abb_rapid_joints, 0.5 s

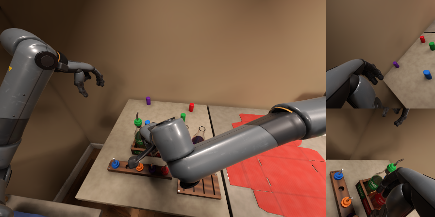R joints 91 47 -90 142 44 -71 92, 378 91 191, 4 2 -100, 82 56 4, 38, tips 16 19 123, 26 74 125, 6 74 124, -13 40 66. L joints 22 59 13 120 66 -95 15, 540 357 319, 6 -1 -100, -97 25 -7, 64, tips 16 -6 123, 27 -87 125, 6 -87 125, -13 -40 66. Torso joints 686. Base. Head 8 41. Camera 134 11 599, 75 10 -66, 13 -99 0
T_ROB_R: MoveAbsJ [91.3,46.7,-89.6,141.7,43.6,-70.6,91.8], vmax, fine, tool0;
T_ROB_R: g_MoveTo 37.8;
T_ROB_R: Set_thumb [16.4,19.4,123.4];
T_ROB_R: Set_index [26.0,73.7,124.6];
T_ROB_R: Set_middle [5.6,73.7,124.5];
T_ROB_R: Set_ring [-13.1,39.9,66.4];
T_ROB_L: MoveAbsJ [21.9,59.2,13.2,120.4,66.1,-95.0,14.9], vmax, fine, tool0;
T_ROB_L: g_MoveTo 64.2;
T_ROB_L: Set_thumb [16.5,-6.4,123.4];
T_ROB_L: Set_index [27.2,-87.0,124.7];
T_ROB_L: Set_middle [5.6,-87.2,125.0];
T_ROB_L: Set_ring [-13.1,-40.5,66.2];
Set_torso [686.0];
Set_base [0.0,0.0,0.0];
Set_head [7.5,41.2];

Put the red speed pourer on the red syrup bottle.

T_ROB_R: MoveAbsJ [76.1,48.1,-85.0,143.9,35.2,-75.7,84.7], vmax, fine, tool0;
T_ROB_R: g_MoveTo 38.2;
T_ROB_R: Set_thumb [16.5,18.8,123.7];
T_ROB_R: Set_index [26.0,73.2,124.7];
T_ROB_R: Set_middle [5.6,73.5,124.4];
T_ROB_R: Set_ring [-13.2,39.9,66.1];
T_ROB_L: MoveAbsJ [21.9,59.2,12.9,120.6,65.9,-94.8,15.0], vmax, fine, tool0;
T_ROB_L: Set_thumb [16.4,-6.8,123.4];
T_ROB_L: Set_index [27.0,-86.8,124.7];
T_ROB_L: Set_middle [5.6,-87.4,125.0];
T_ROB_L: Set_ring [-13.3,-40.7,66.2];
Set_torso [686.9];
Set_head [7.6,41.2];
